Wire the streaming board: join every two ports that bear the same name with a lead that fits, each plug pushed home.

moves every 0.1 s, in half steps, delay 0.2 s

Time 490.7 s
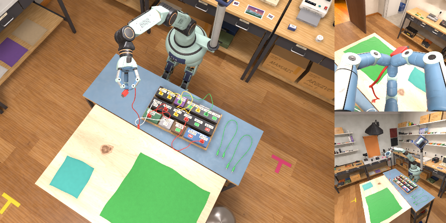C567 R461754383508530405404529501000t500494633i508504629m495507634e503772506

Rt500504497i500501500m506492495
hold
hold
hold
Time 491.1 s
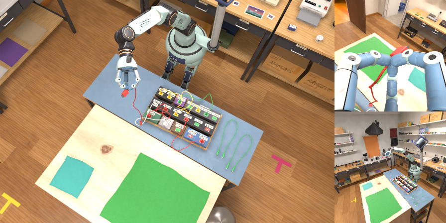C567 R461754383508530405404529501001t500493633i509505630m495507634e503772506

hold
hold
hold
hold
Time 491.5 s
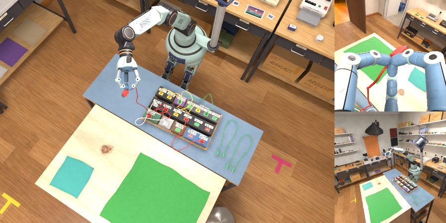C567 R461754383508530405404529501001t500493633i509505630m495507634e503772506

hold
hold
hold
hold
